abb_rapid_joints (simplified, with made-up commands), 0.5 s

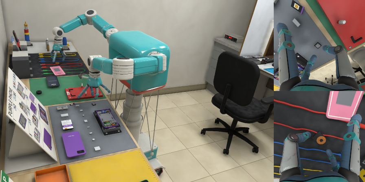R joints 69 104 -86 99 107 -63 43, 383 -560 37, 5 7 -100, 80 -60 0, 62, tips 0 -38 123, 92 0 112, 0 38 123, -92 0 112. L joints 96 48 -87 123 -88 76 3, 358 115 56, 1 0 -100, -1 -100 0, 27, tips 0 21 123, 93 0 112, 0 -20 123, -96 0 108. Torso joints 338. Base. Camera 833 1233 740, -50 -73 -46, -85 52 11
T_ROB_R: MoveAbsJ [69.5,104.5,-86.2,99.3,107.2,-63.2,42.6], v10, fine, tool0;
T_ROB_R: g_MoveTo 62.3;
T_ROB_R: Set_thumb [0.0,-38.1,123.2];
T_ROB_R: Set_index [91.9,0.0,112.3];
T_ROB_R: Set_middle [0.0,37.5,122.9];
T_ROB_R: Set_ring [-91.9,0.0,112.3];
T_ROB_L: MoveAbsJ [96.0,48.0,-86.8,122.5,-87.6,75.5,2.7], v10, fine, tool0;
T_ROB_L: g_MoveTo 27.2;
T_ROB_L: Set_thumb [0.0,20.7,123.2];
T_ROB_L: Set_index [92.6,0.0,111.7];
T_ROB_L: Set_middle [0.0,-19.9,123.2];
T_ROB_L: Set_ring [-96.1,0.0,108.3];
Set_torso [337.6];
Set_base [0.0,0.0,0.0];

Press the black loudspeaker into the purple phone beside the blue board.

T_ROB_R: MoveAbsJ [69.5,104.5,-86.1,99.3,107.3,-63.3,42.5], v10, fine, tool0;
T_ROB_R: Set_thumb [0.0,-38.0,123.1];
T_ROB_R: Set_index [95.8,0.0,108.4];
T_ROB_R: Set_middle [0.0,37.9,122.9];
T_ROB_R: Set_ring [-95.8,0.0,108.4];
T_ROB_L: MoveAbsJ [94.6,45.4,-88.7,120.8,-90.4,74.0,3.6], v50, fine, tool0;
T_ROB_L: Set_thumb [0.0,20.0,122.9];
T_ROB_L: Set_index [96.1,0.0,108.3];
T_ROB_L: Set_middle [0.0,-20.0,123.1];
T_ROB_L: Set_ring [-96.2,0.0,108.2];
Set_torso [336.1];
